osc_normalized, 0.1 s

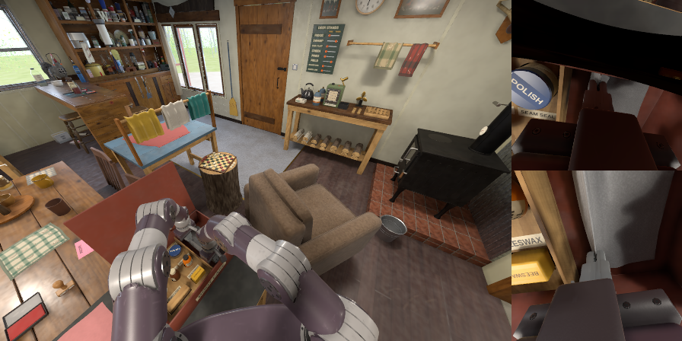R 421 141 34, 0 0 -100, 78 -62 -1, 3. L 547 286 36, 6 8 -100, 79 -62 0, 2. Base. Camera 28 -9 894, 77 -10 -63, -13 -99 0

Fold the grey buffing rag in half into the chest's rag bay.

[0.000, 0.004, 0.000, 0.000, -0.001, -0.013, 0.54, 0.003, -0.001, -0.001, -0.002, 0.003, 0.002, 0.52, 0.000, 0.000, 0.000]
